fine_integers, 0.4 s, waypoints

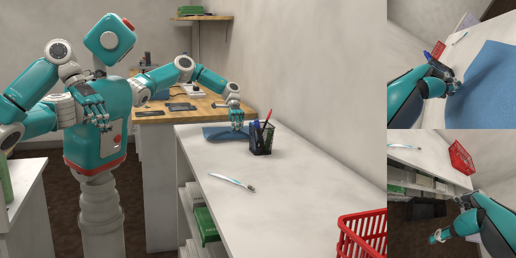R 288 -211 195, 0 0 -100, 100 0 0, 63, tips 10 -8 81, 14 69 82, 3 70 83, -8 70 80, -19 69 68. L 351 342 42, 21 -25 -95, -61 72 -32, 0, tips 9 -28 83, 15 -31 82, 2 -32 84, -9 -28 80, -18 -30 72. Camera 847 -656 409, -53 79 -32, 83 56 0
28836,-21090,19463,-22205,-22182,10,6340,983,-763,8132,1394,6943,8211,259,6985,8272,-829,7007,8028,-1858,6865,6761,35075,34177,4234,-10260,28115,-4689,0,881,-2794,8287,1469,-3083,8218,211,-3162,8422,-864,-2801,7986,-1762,-2989,7240

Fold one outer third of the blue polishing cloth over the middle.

28867,-21065,19447,-22202,-22180,16,6340,982,-761,8133,1394,6941,8211,259,6984,8273,-830,7005,8029,-1858,6863,6762,33138,36693,4789,-9688,26569,-8036,47,1302,-5329,7045,1139,-1750,7564,368,-2223,7888,-862,-2794,7984,-1757,-2983,7241
